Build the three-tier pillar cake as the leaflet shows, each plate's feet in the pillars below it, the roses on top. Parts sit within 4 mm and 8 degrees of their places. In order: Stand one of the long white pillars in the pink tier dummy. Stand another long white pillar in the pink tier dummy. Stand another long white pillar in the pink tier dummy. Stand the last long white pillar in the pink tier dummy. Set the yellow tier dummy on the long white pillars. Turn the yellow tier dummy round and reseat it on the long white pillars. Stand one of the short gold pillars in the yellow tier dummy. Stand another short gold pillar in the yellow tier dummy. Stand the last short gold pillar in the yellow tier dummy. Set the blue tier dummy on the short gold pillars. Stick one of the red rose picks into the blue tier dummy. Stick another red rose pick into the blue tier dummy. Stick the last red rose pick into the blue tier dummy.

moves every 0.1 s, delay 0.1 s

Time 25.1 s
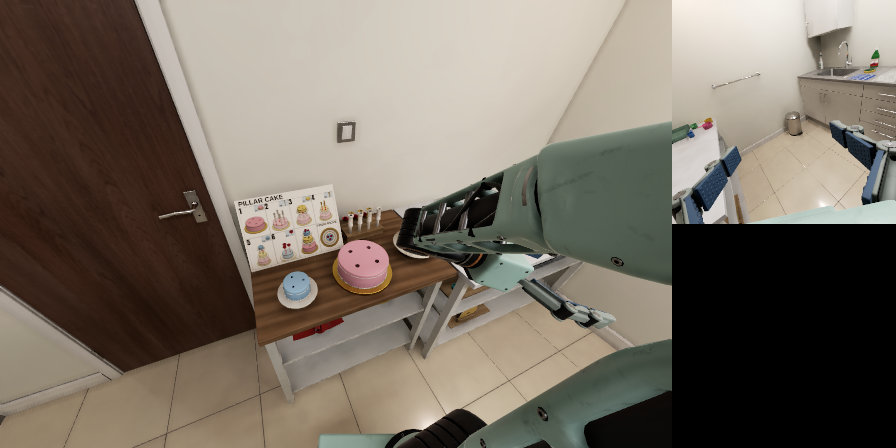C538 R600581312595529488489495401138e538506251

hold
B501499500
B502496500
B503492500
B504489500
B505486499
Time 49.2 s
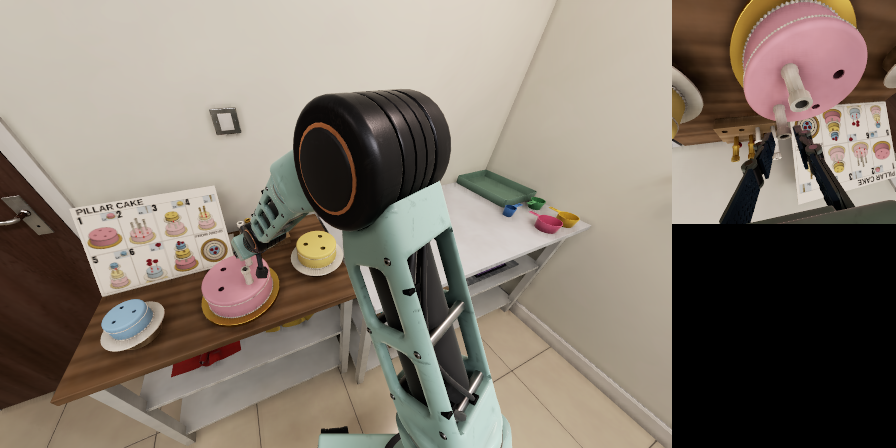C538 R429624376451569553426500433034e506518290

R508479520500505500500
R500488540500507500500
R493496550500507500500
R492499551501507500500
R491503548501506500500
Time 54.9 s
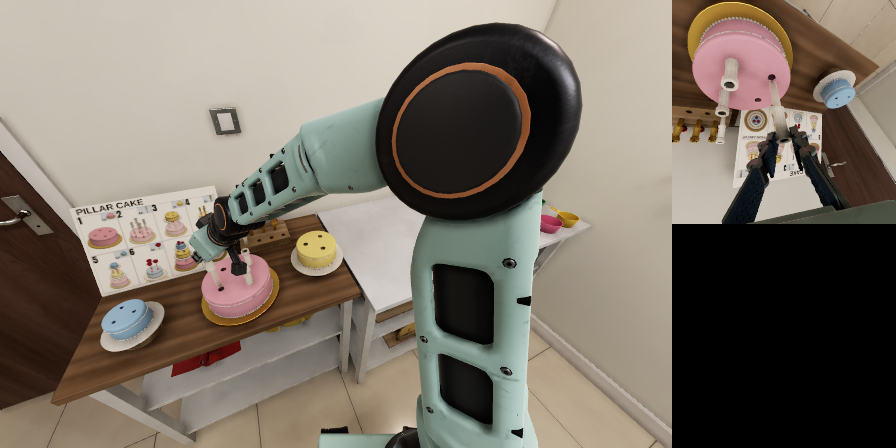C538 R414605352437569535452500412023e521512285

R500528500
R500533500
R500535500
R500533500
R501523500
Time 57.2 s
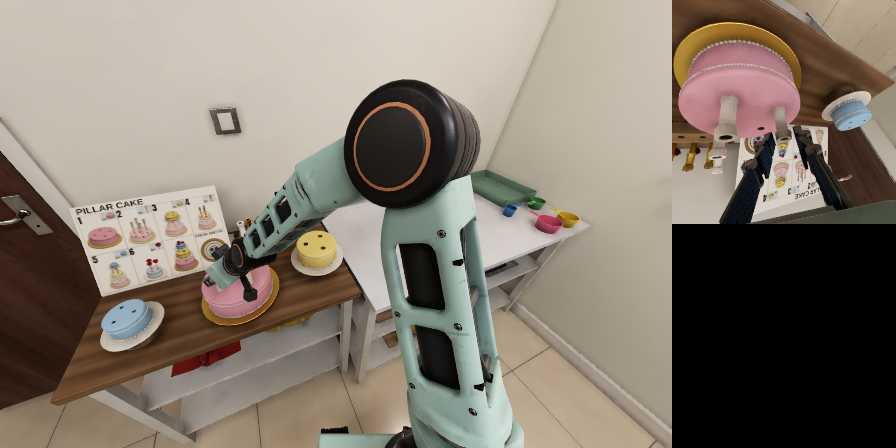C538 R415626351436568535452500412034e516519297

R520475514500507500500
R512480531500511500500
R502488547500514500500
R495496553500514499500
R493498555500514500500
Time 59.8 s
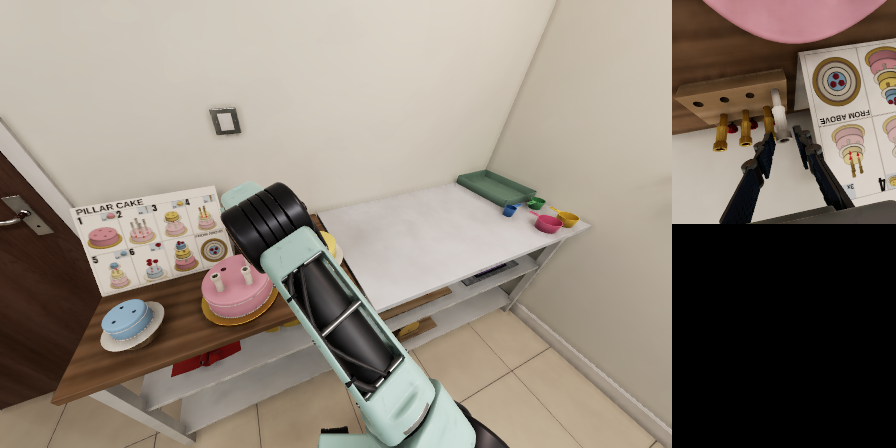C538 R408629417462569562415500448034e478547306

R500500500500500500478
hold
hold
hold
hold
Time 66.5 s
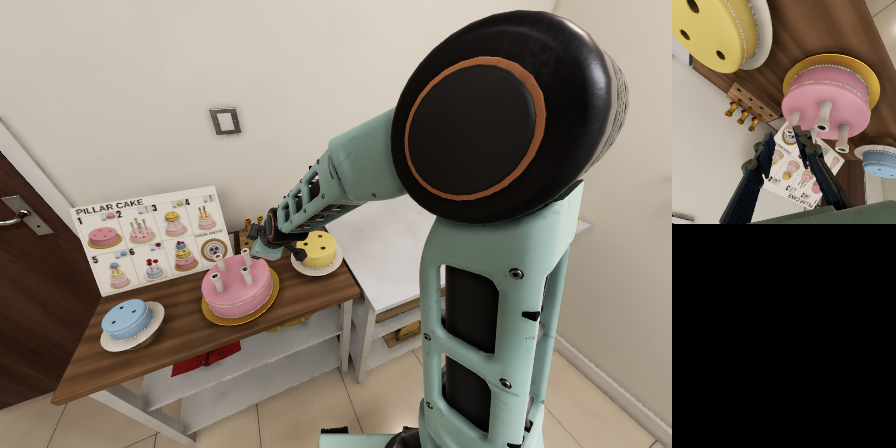C538 R442615369452568555481552417034e523511282

R522507498513505493500e487498485
R524512499514506492500e487501492
R525516497515507491500e484504500
R525520497515507491500
R525522497516507491500
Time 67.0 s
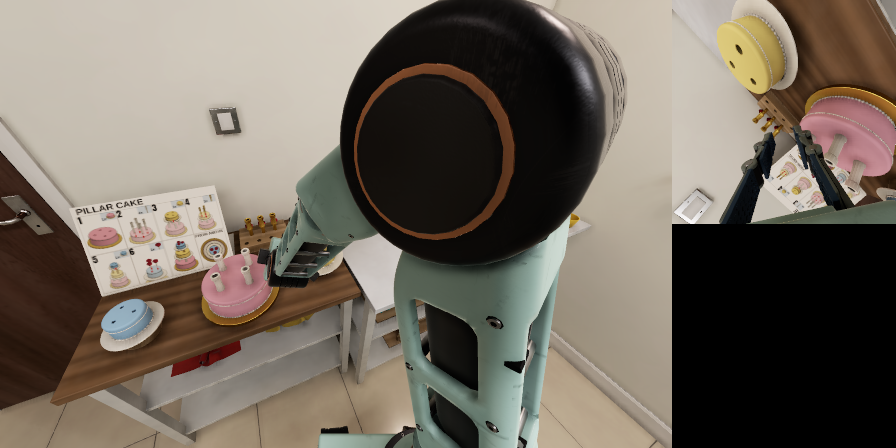C538 R455621367467556576481575436034e515511275

R525526498516507491500
R525529497516506491492
R524530498516506492500
R524531497516507492500
R524531497515507492500
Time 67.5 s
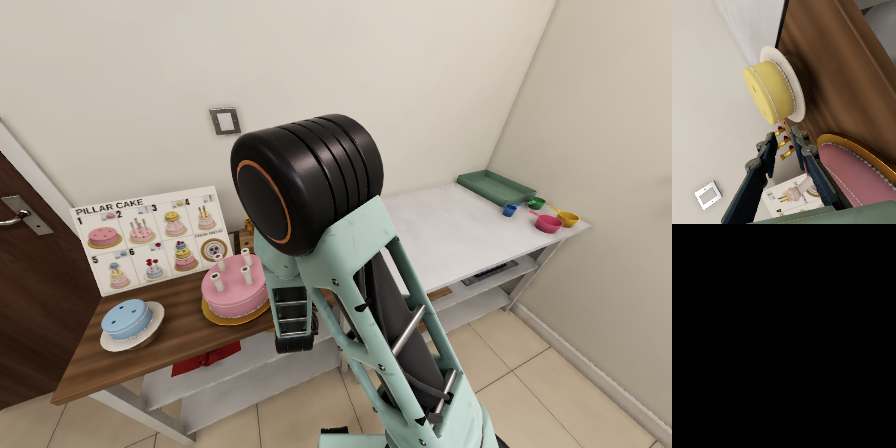C538 R469636366484534593489593464026e494523289

R524529497515506492500
R520525497514505493500
R516521497511504495500
R512515498508503496500
R508509499505502497500
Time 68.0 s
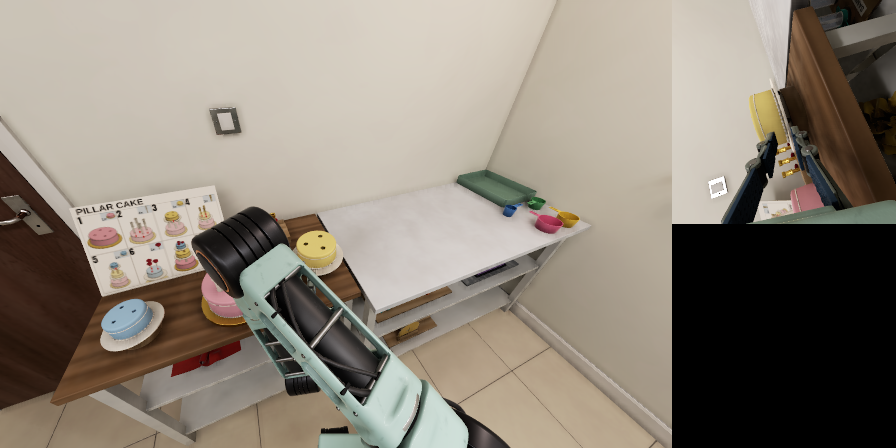C538 R480650364496512599498599488026e470553301

R503504499
hold
R500501500
hold
hold
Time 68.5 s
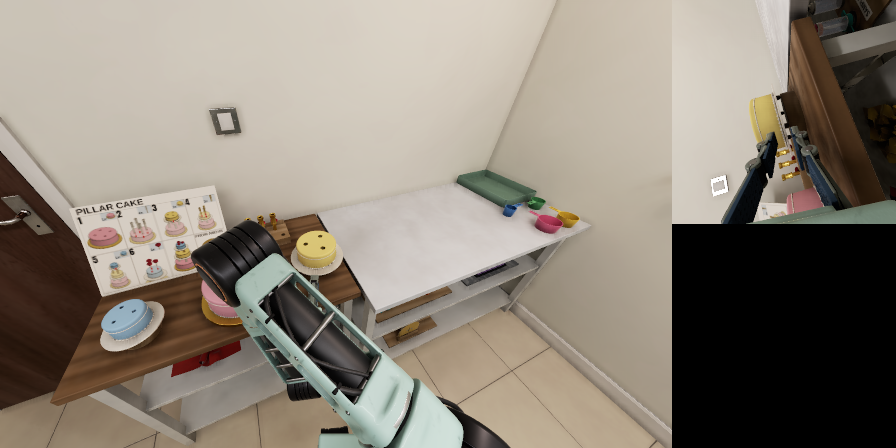C538 R481651364498509600500600491026e467559302

hold
R497500503500503500500
R495501506500505500500
R492501510500507500500
R491501515500509500500
R493501518500507500500
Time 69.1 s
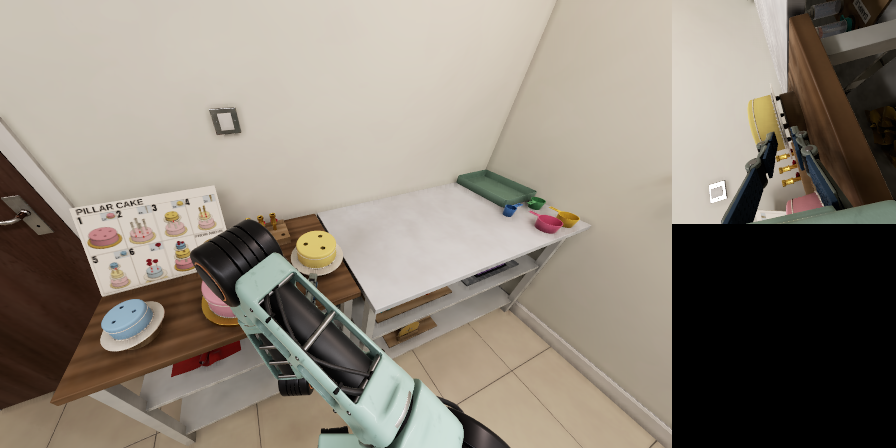C538 R479652366504509600500600491026e467559302

R498502517
R501501512
R500500507500500500500
R500500503
hold
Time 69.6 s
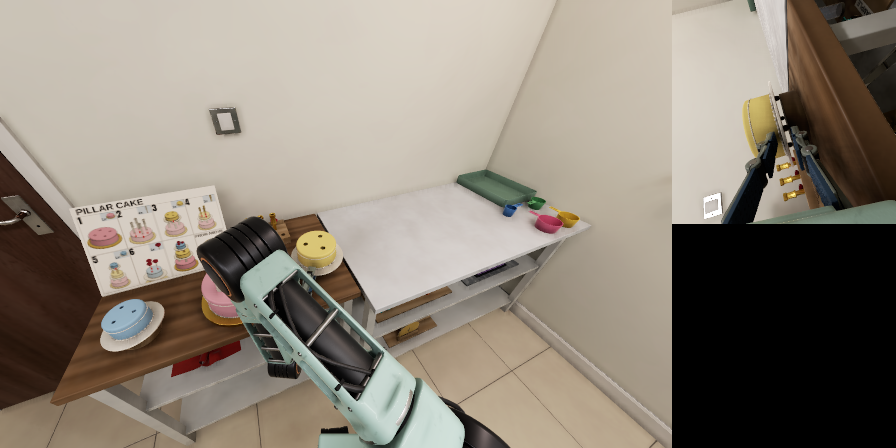C538 R478652374511508599499600492026e468559303

R501500500500500500474
R500500500
R500500501
hold
hold
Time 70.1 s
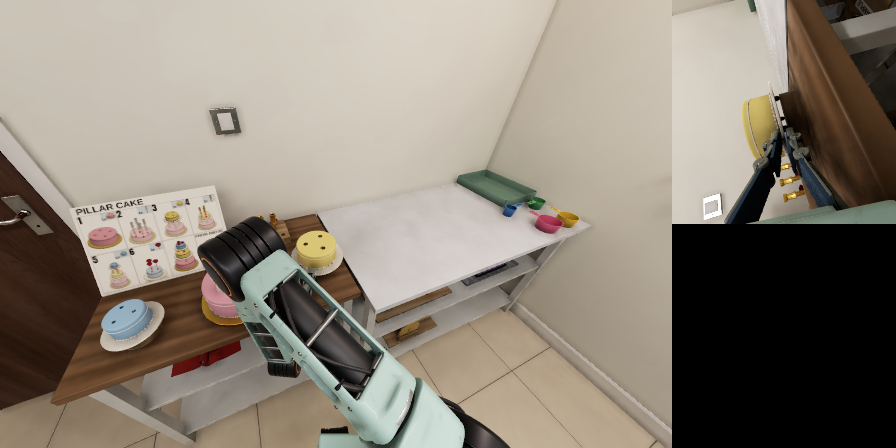C538 R478652374511508599499600492005e468559304

hold
hold
hold
hold
hold
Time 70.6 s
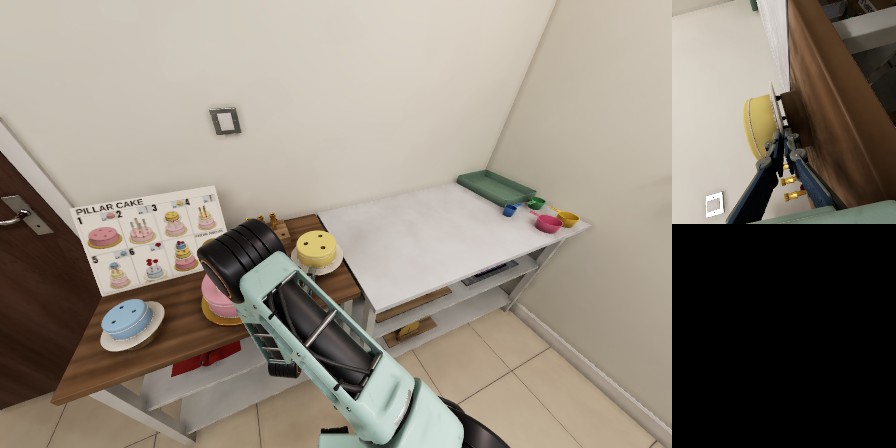C538 R478652375511507599499600493004e468560304

R500492500500500500500
R500482500502500500500e507486499
R500466500505498500500
R499455501507495499500
R497459500507489499500
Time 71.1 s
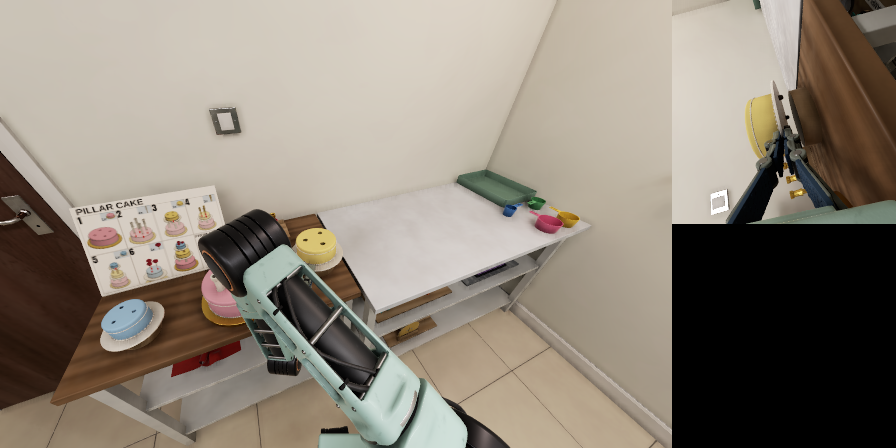C538 R478645374510505599499600495003e470554302

R496469500505485500500
R496479499504483501500
R495486498503483501500
R492489497502482500500
R489490496501483500500
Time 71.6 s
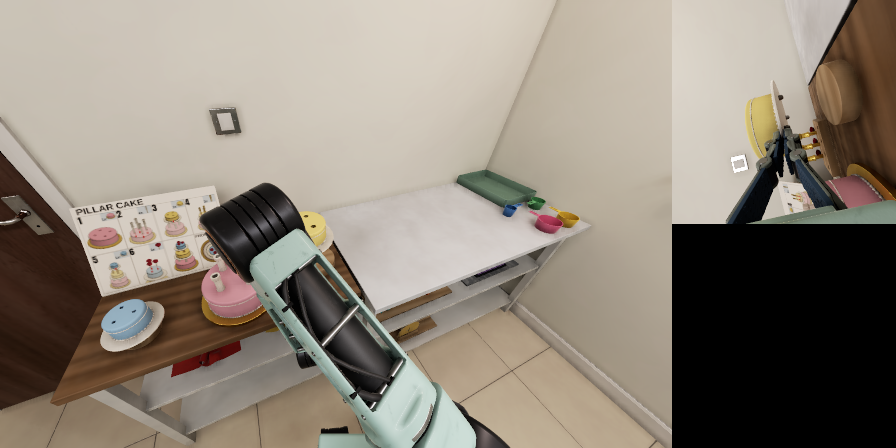C538 R475630374480499598500600501003e476544300

R485490493501483501500
R481490490501482501500
R477490487501482501500
R474490485501483501500
R469490483502482501500
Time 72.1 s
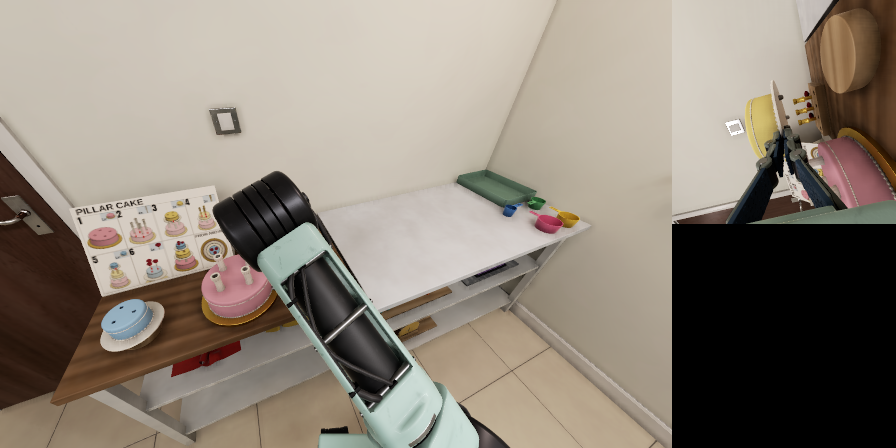C538 R466625369447499585499600500003e480541301

R467490482502482501500
R465491480501483501500
R465492479501484501500
R469494482501485501500
R475497486500488501500
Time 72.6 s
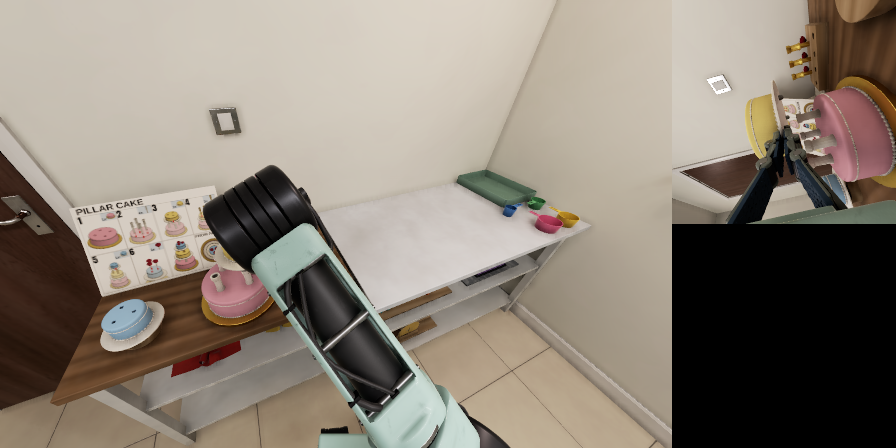C538 R448620358421499562499600501003e480538298

R483501490500492502500
R491503494501496502500
R497503498501498501500
hold
R500499500
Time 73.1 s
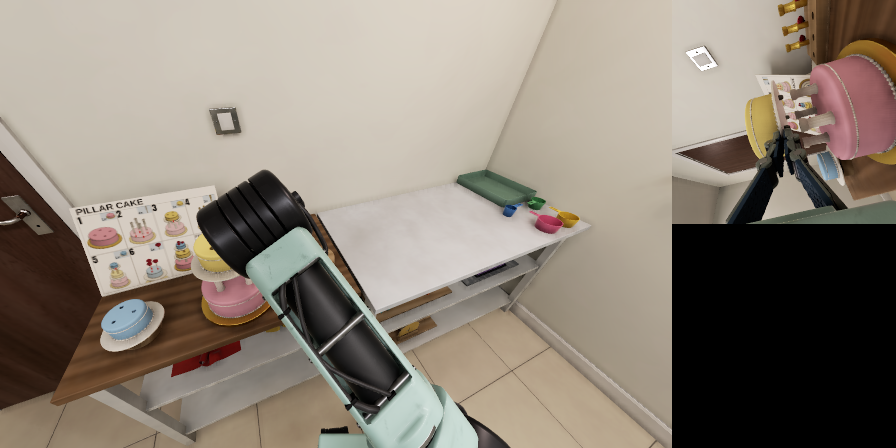C538 R440621353413498550498600500003e479540297

hold
R500499500501500502500
hold
R500502500
R500506499
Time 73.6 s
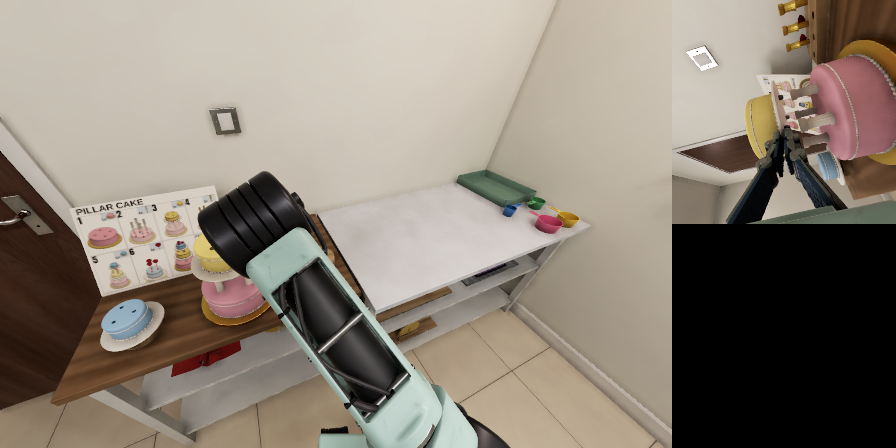C538 R440621353413498550498600501003e478540298

R501510499
R501511499
R500510499
R500509500
R500505500
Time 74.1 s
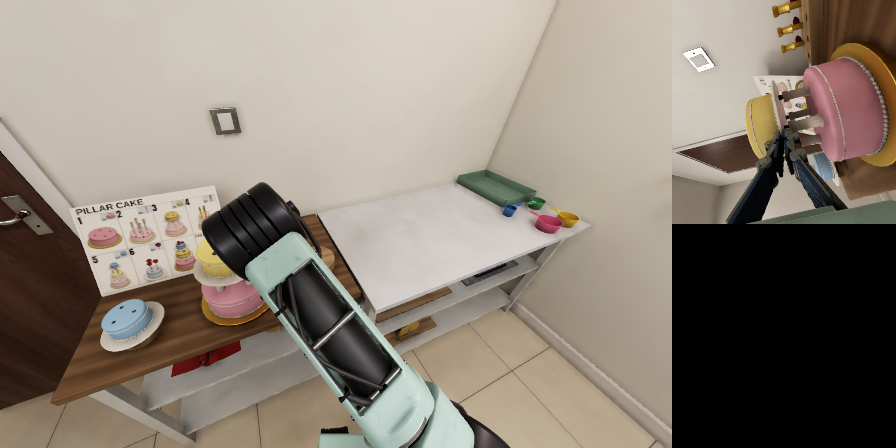C538 R440626353413497550498600501003e476545301

R500502500
hold
R500499500
hold
hold
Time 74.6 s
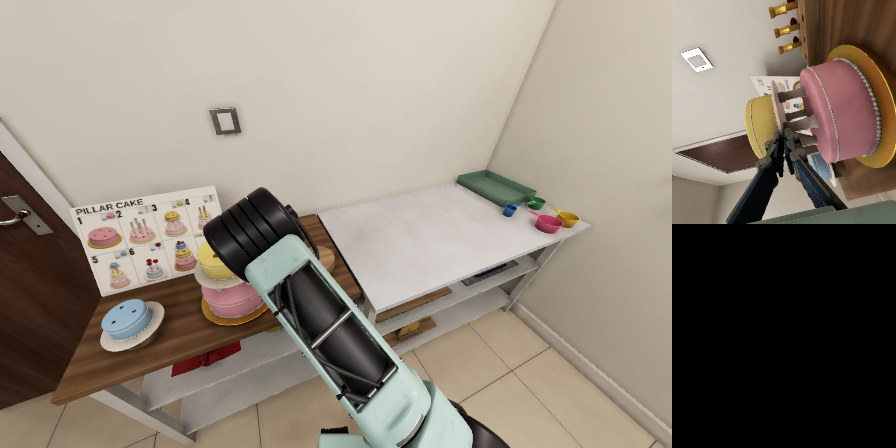C538 R440628353413497550498600501003e475547302

R500499500500500500516
hold
hold
hold
hold
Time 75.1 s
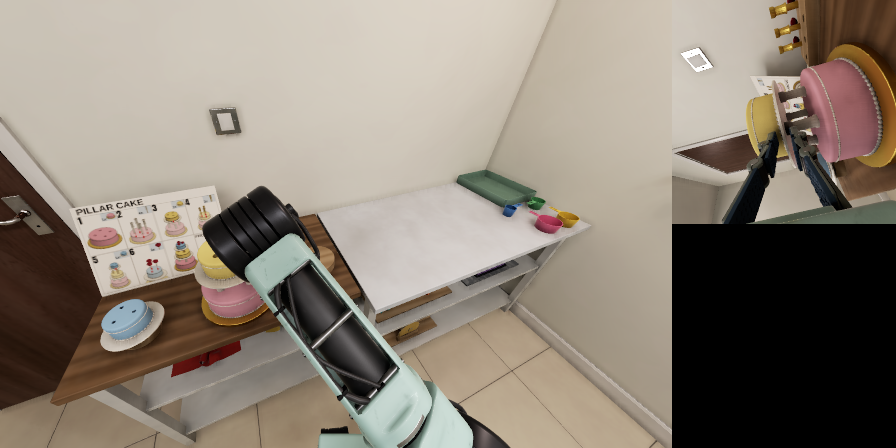C538 R440627353413498550498600501022e475547302

hold
R506501496
R512501492500501501500
R509500487500506500500
R502500484500512500500
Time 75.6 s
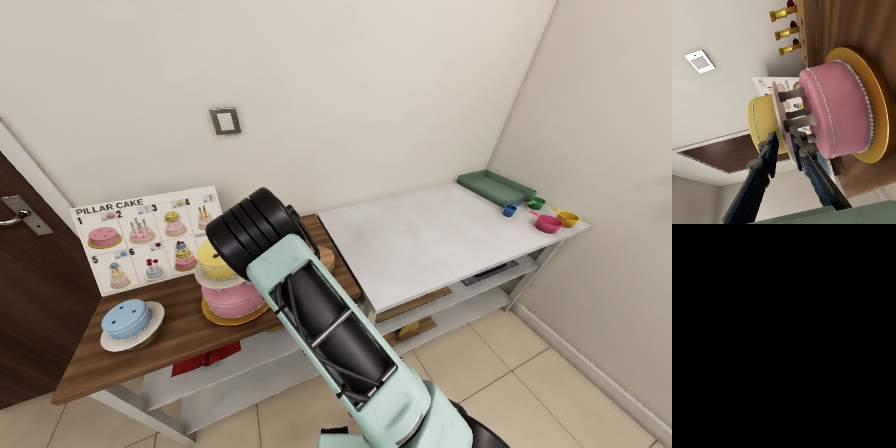C538 R443628351415497552497600501022e475548303

R495500482500515500500
R491500484500517500500
R489499485500518500500
R487500484500518499504
R486500486500517499500
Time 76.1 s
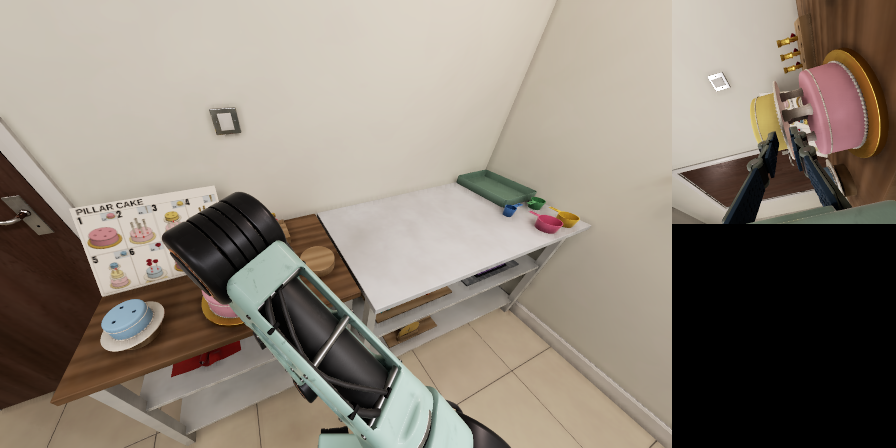C538 R440628342434498575498600502022e472543292

R486500487500518500500
R485500488500518500500
R484500489500518500500
R483500491499518500500
R482500491499518500500
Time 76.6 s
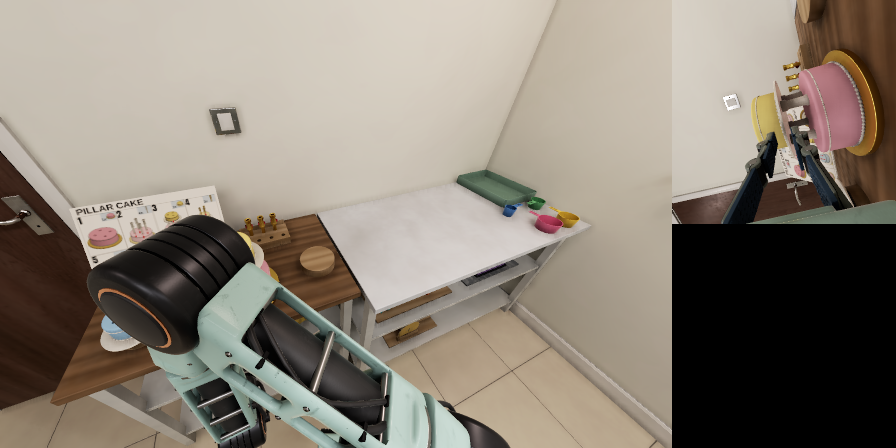C538 R431628335462498593499600502026e466542280

R482500492500517500500
R483500494500516499500
R485500496499513499500
R487500497499510500500
R491500497500507500500
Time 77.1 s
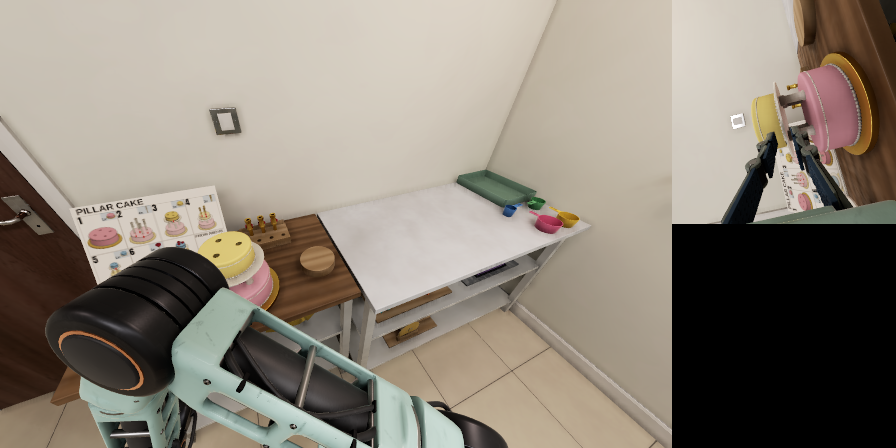C538 R422628331492499600500600501026e461547275

R495500499501504500500
R498500500500502500500
hold
hold
hold
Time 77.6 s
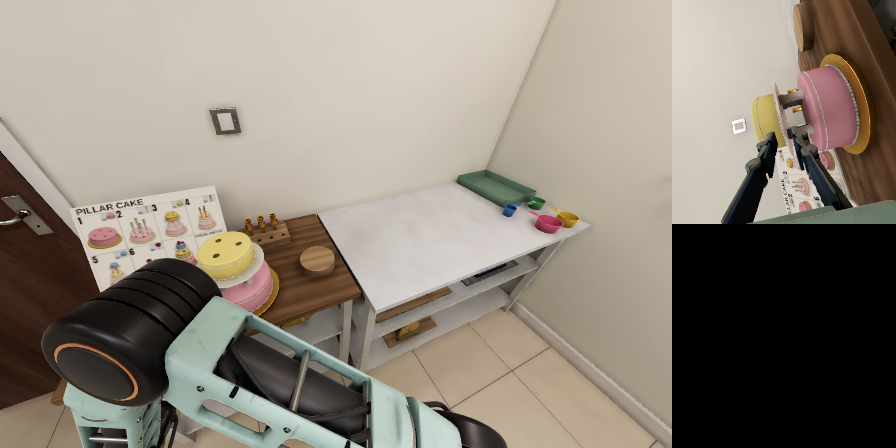C538 R419628330498499600501600501026e459550274

R499500508
R499500516
R500500521
R500499521500500501500
R499499516
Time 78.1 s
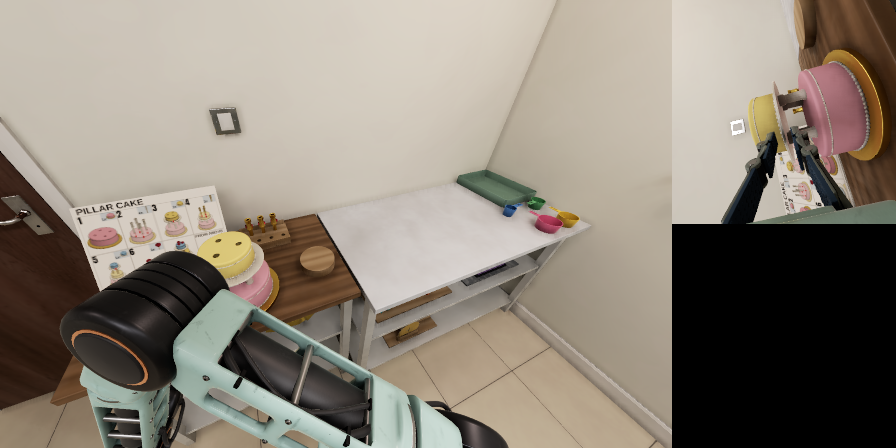C538 R419628337498499600500600501026e459550277

R500500509
R500500503
hold
R500500500500500500474
hold
hold
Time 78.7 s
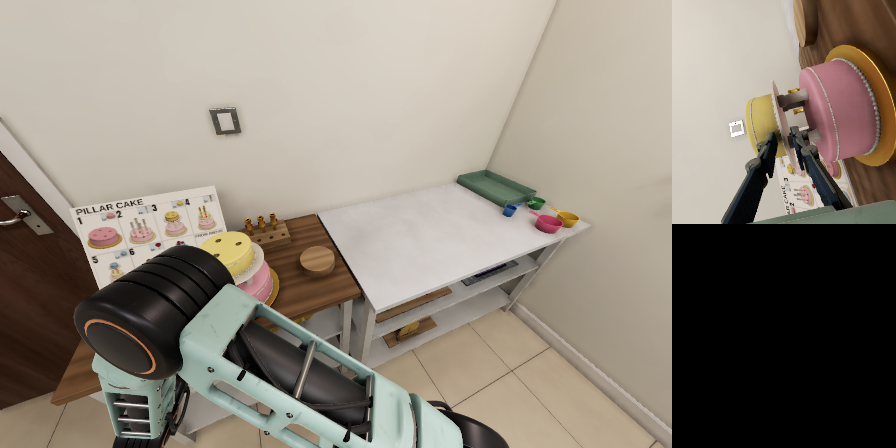C538 R419627341498499600500600501026e460550279

hold
hold
hold
hold
hold
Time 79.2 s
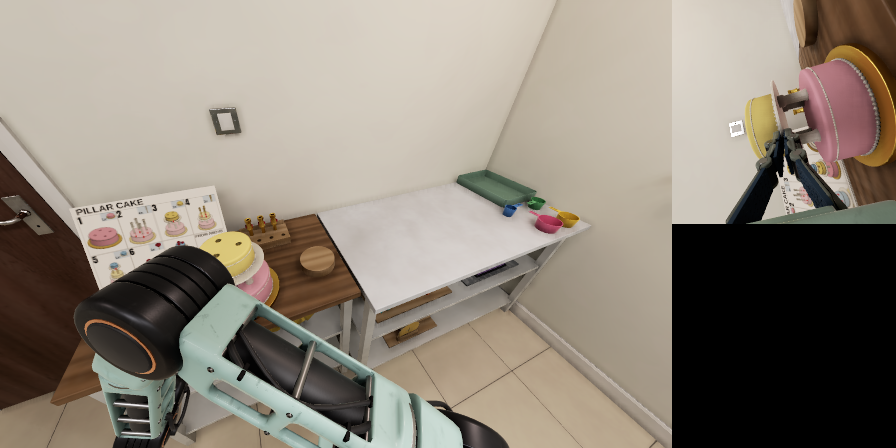C538 R419628341498499600500600501003e460550279

hold
hold
R500493500501500500500
R500486500502499500500
R504484500503495500500
R509488501503491500500
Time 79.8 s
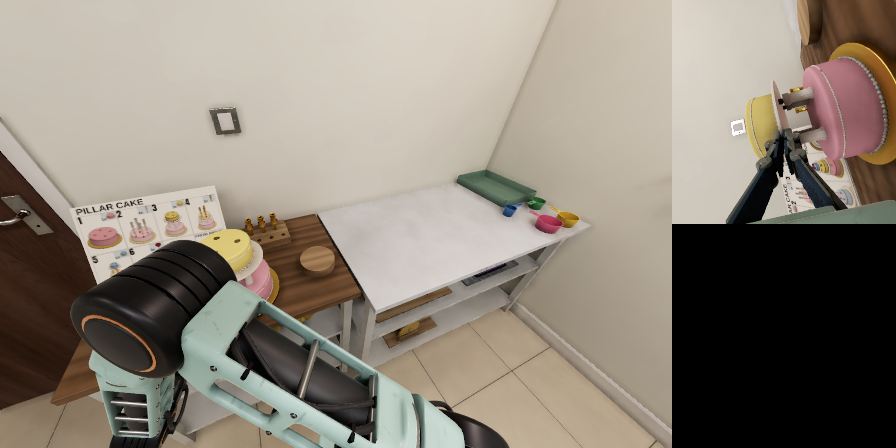C538 R419624341496499600500600501003e462548278

R512493502502487500500
R514496503502485501500
R516498504502484501500
R516499505502484500500
R515499506501484500500
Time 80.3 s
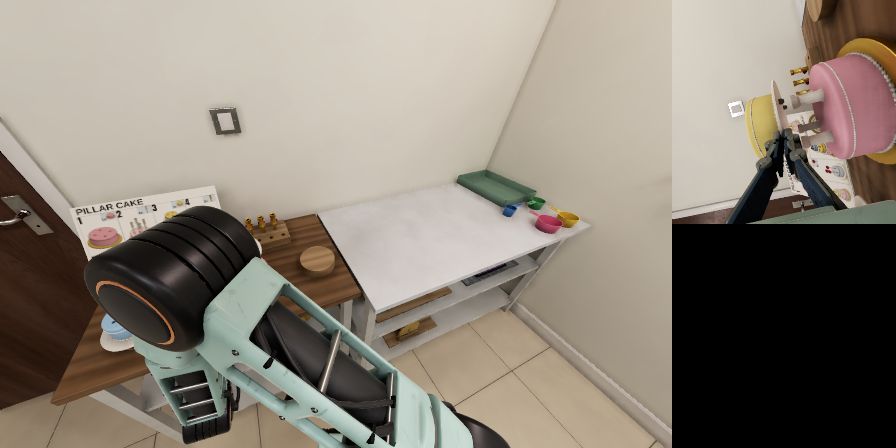C538 R426622342467497594499600503003e469539279

R513498507501484501500
R514498508501484501500
R513499508501484501500
R512499508501484501500e513500524
R511499510501484501500e514502526
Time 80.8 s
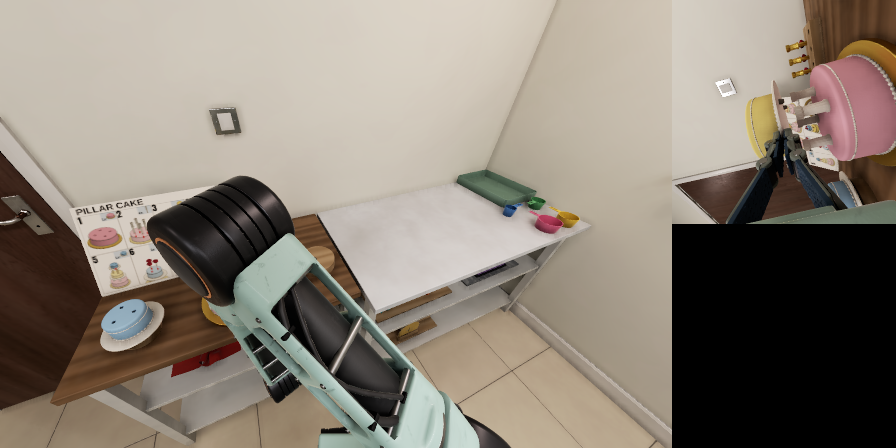C538 R434621346438497578498600503003e475536287

R511499512501483501500e512502524
R509499511501483501500e511504523
R508498511501484501500e511507522
R508498512500484501500e510510521
R507499513500483501500e509511522
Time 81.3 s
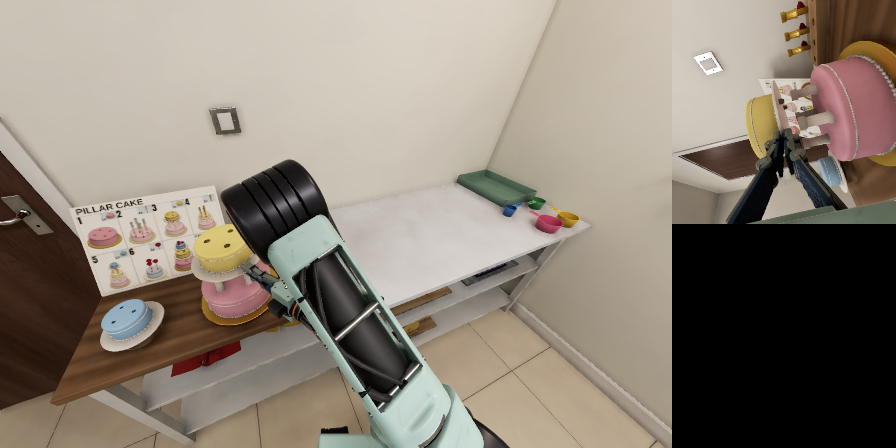C538 R440621353415497553498600502003e483537300

R506499514501483501500
R505500514500484501500e514512524
R504499514500484502500e521511526
R505498515500484502500e523511526
R503498513500485501500e522511523
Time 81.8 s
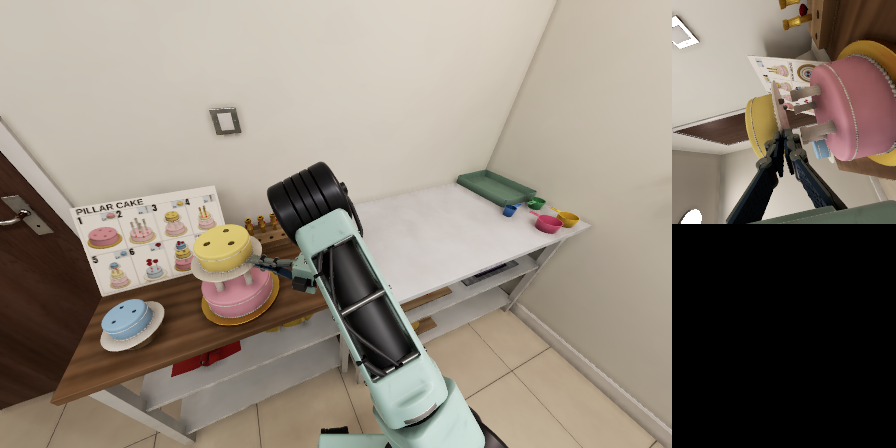C538 R443621361402497521497600501003e491543313

R502499511500487501500e520510519
R501499510500490501500e519509516
R501499507500493501500e515507512
R500499504500496501500e510504508
R500499502
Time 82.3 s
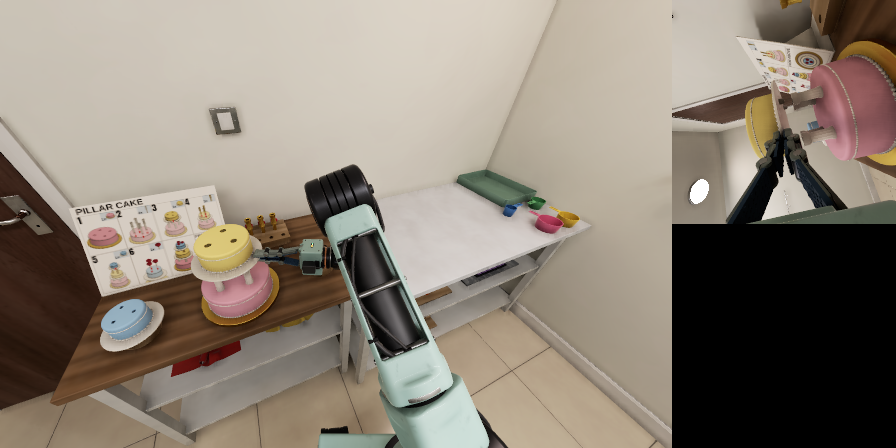C538 R444621366400497500497600500003e501547323

hold
R500499499500500502500
R500499499500499502500
hold
R500500500
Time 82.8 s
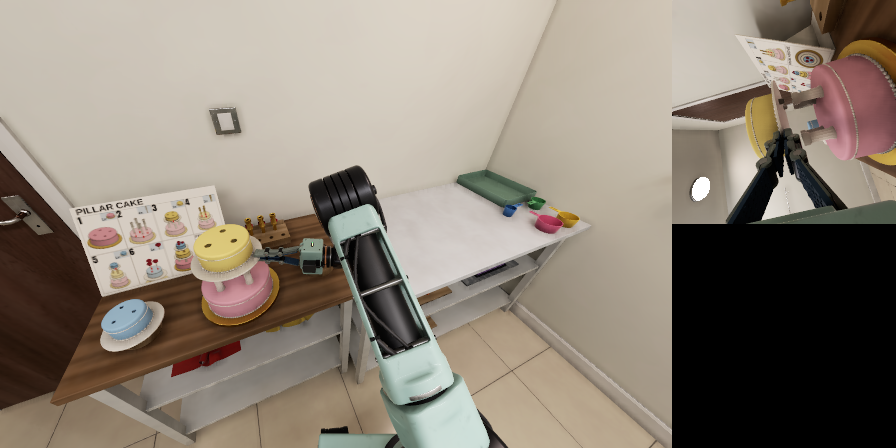C538 R443621366400496498496600499003e503548324

R500504500
R501509499e506505506
R501511499500499501500e509506508
R501510500e507506507
R500509500e503506505
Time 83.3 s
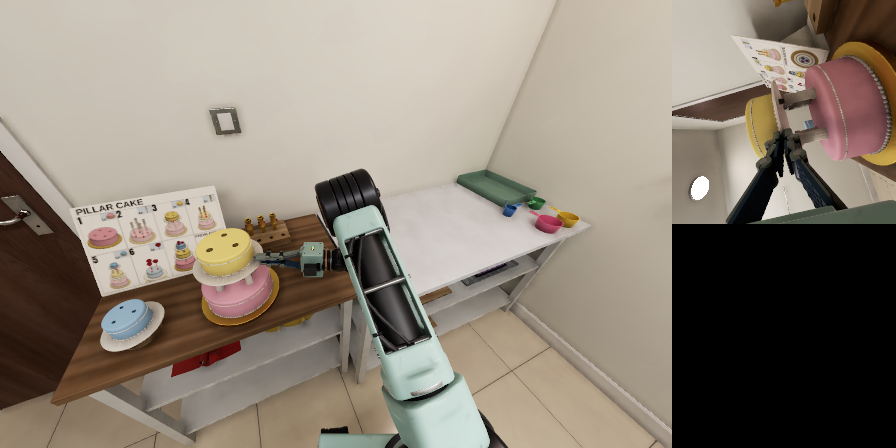C538 R444625366400497497497600499003e504550326

R500507499e501505503
R500504500
hold
R500499500
hold
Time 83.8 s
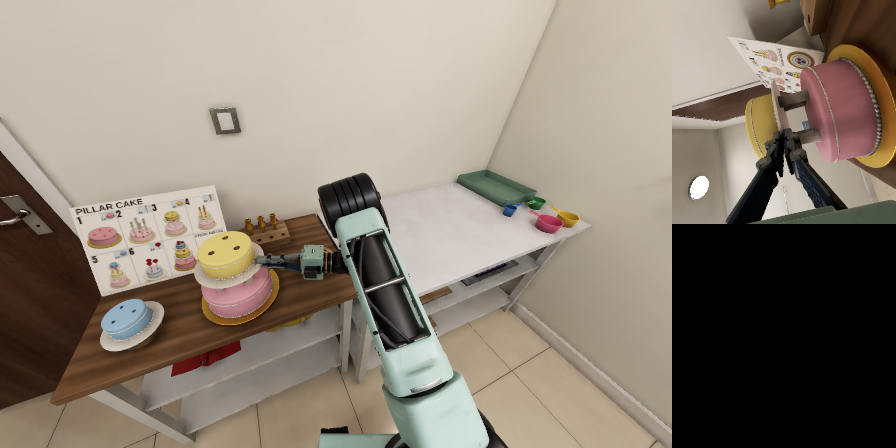C538 R444627366400496497496600500003e505553328

hold
hold
R500500499500500500516
hold
R500500500
hold
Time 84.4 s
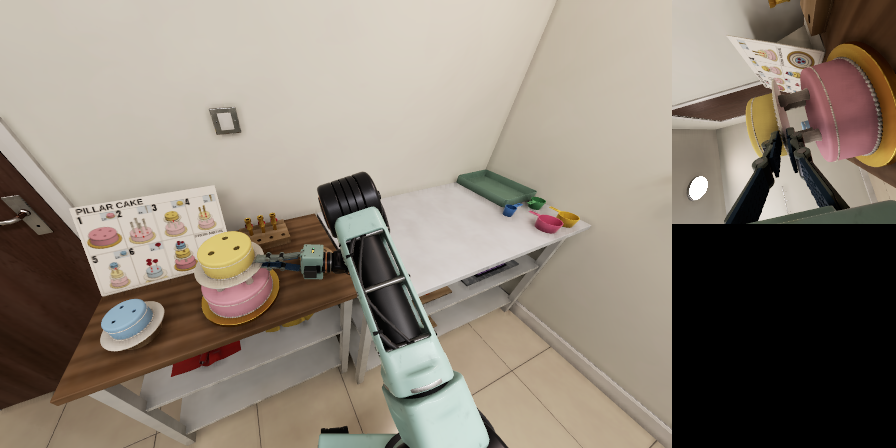C538 R444627366400497497497600500018e505552327

hold
hold
R508501500
R517501501500501500500
R522501504496503500500e517497505
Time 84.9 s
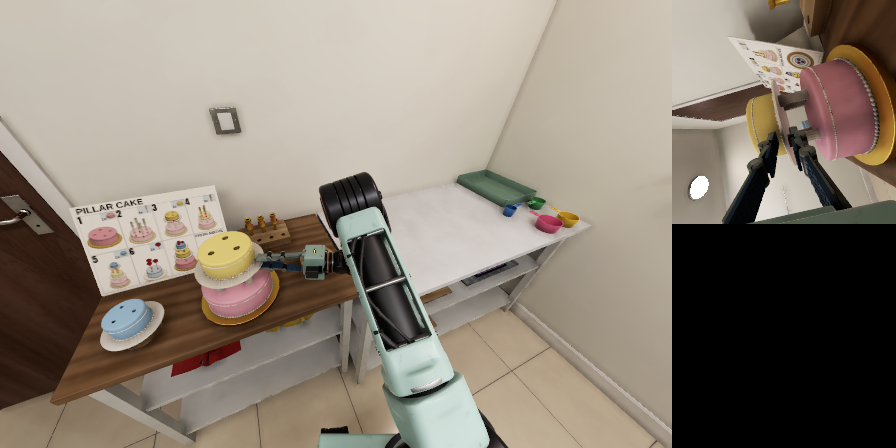C538 R446627366400497498497600499022e506552328

R522500508492505500500e523495505
R516500511489508501500e518494502
R507500513487510501500
R501500514486510501500
R499499514485511500500
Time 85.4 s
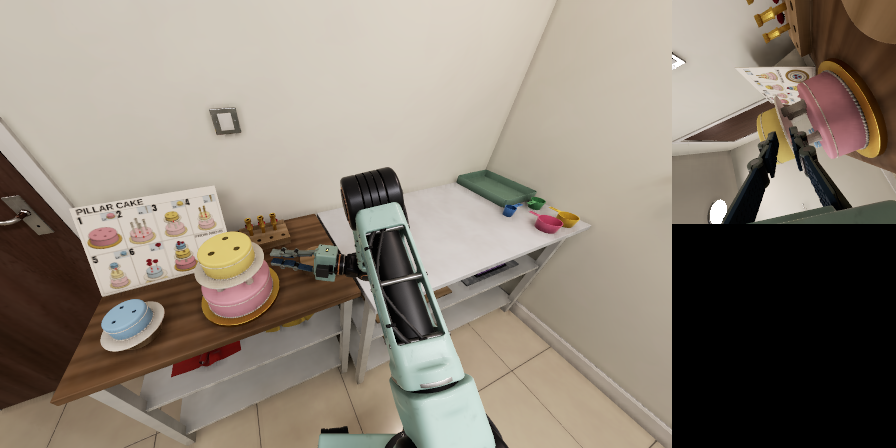C538 R454628372401496512494598481022e514550329

R499499514485511500500
R498499513485511501500
R499500514486511501500
R498500513486510501500
R498499514485510501500
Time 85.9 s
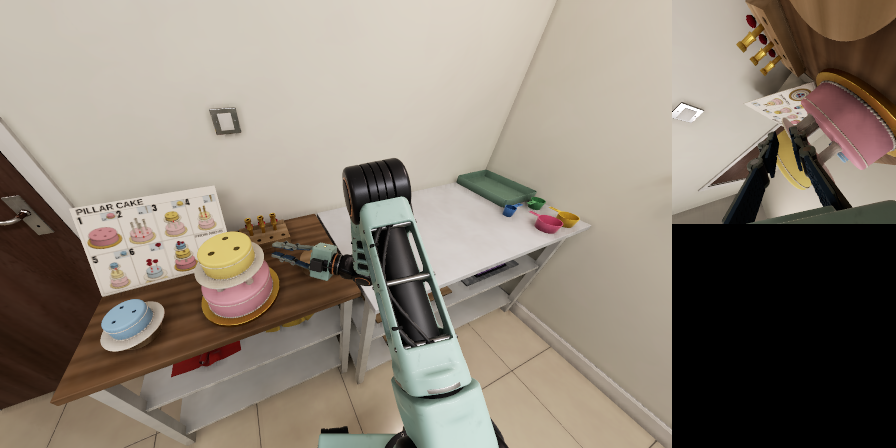C538 R453628379405502533487589457022e515545326

R498500515485511500512
R498500515486511500500
R497500516486511501500
R497500518485511501500
R496499518485511500500
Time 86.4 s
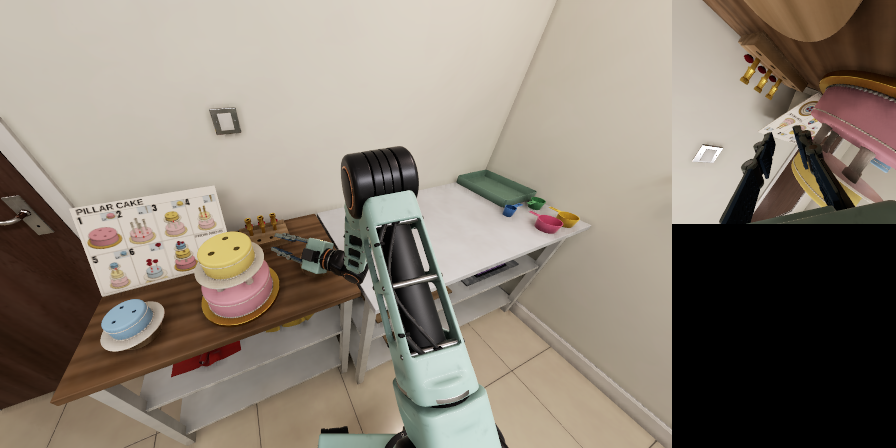C538 R451628388414512549475574437034e514539321

R495499519485511500500
R495500520486511501500
R494501522486511501500
R494500524485511500500
R493499524485510500500
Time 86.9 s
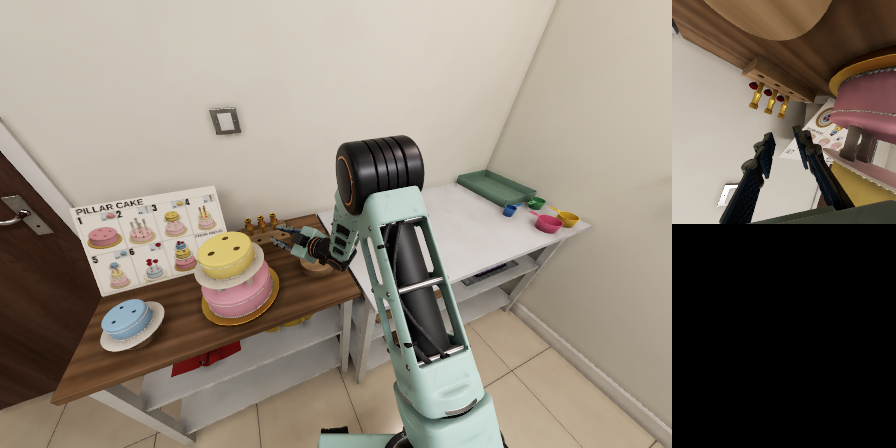C538 R448628399425527560460554426034e513533315

R492499524486510500500
R492500525486511500500
R491500525485511501500
R492501525485511501500
R492501526485511500500
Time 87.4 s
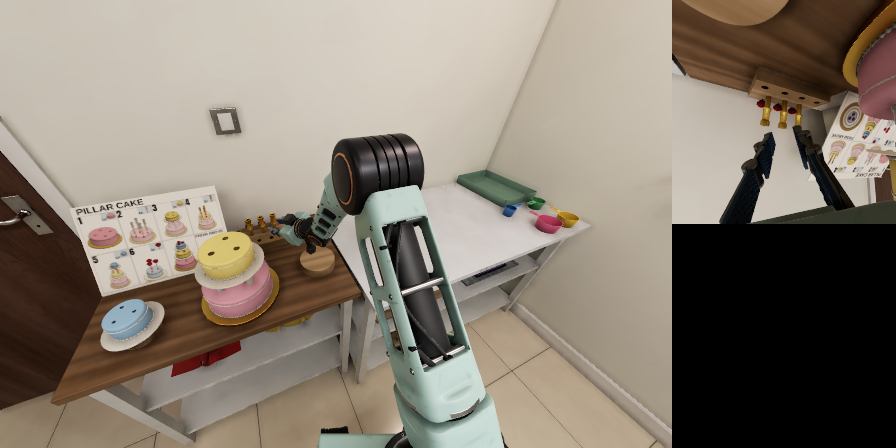C538 R444628413437544564444531423034e512532314

R491501525485511500500
R493502525486511501500
R493501524487510501500
R494499524488510500500
R496497522489509501500
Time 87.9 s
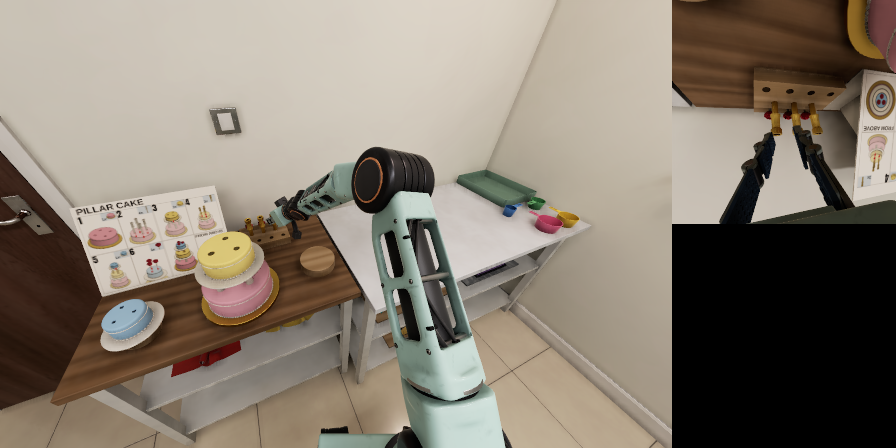C538 R439628427449561561429511430034e520540323

R495499516491507501500
R496500512493505501500
R496500507496503501500
R499501503498501500500
hold
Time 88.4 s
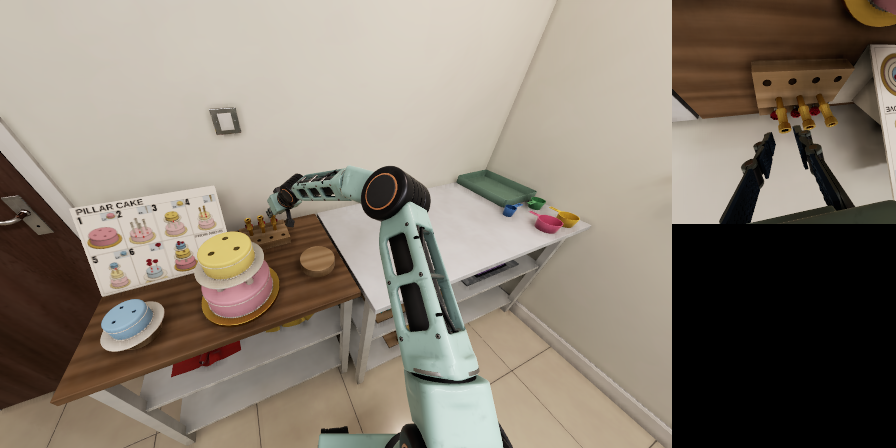C538 R437628434455568557422501437034e525552332

hold
hold
R496505504
R492511509
R489516513
R490515514500500501500
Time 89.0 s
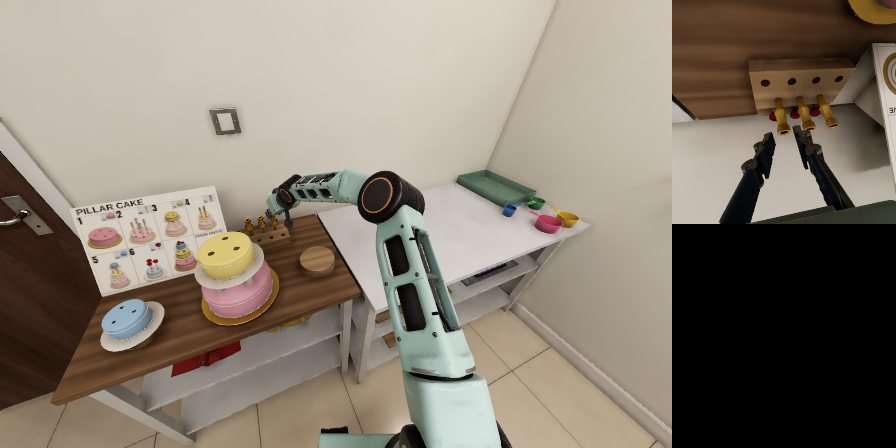C538 R435630436455569557422501437034e523556334

R492511510
R496506505
R498502501
hold
hold
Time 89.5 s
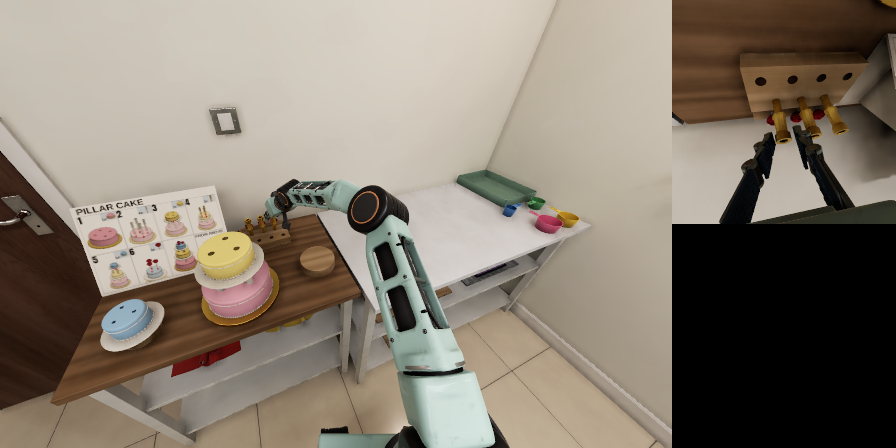C538 R431635440454569557422500437034e520564337

R500499500500500500478
hold
R499500501
hold
hold
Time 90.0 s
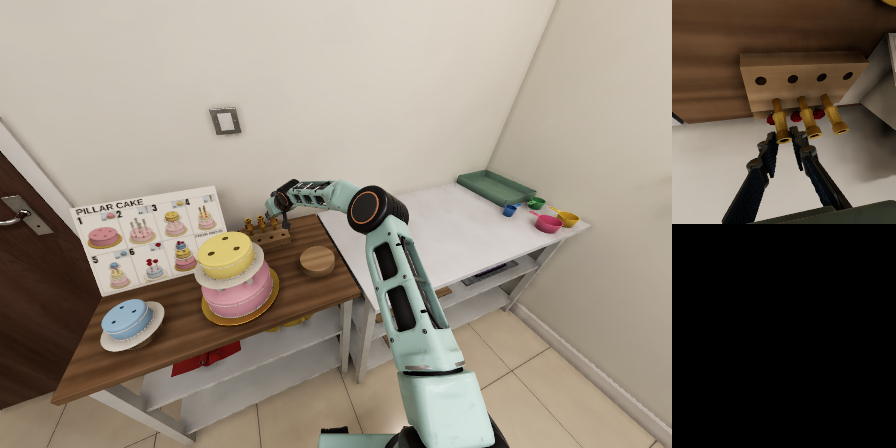C538 R431635441454568557422500437023e520564337

hold
hold
hold
R500492500
R500481500
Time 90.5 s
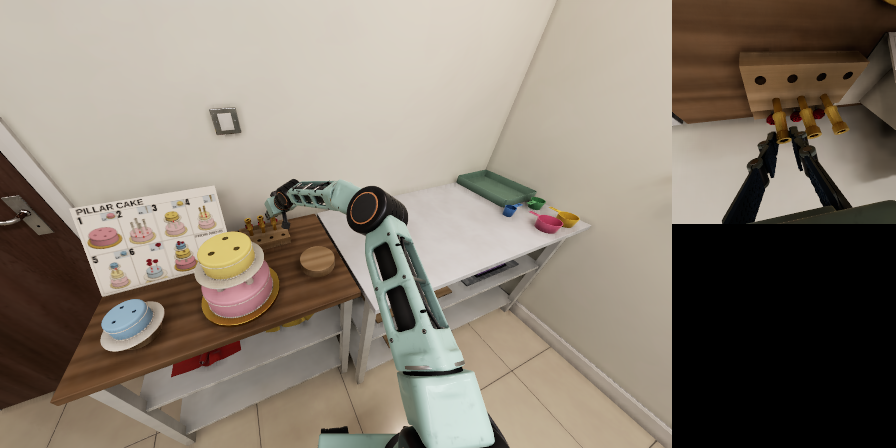C538 R431635440454569557422500437022e519564337

R500465499
R500456497500499500500
R500450491500498500500
R500449484500497500500
R499452476500495500500e516474488
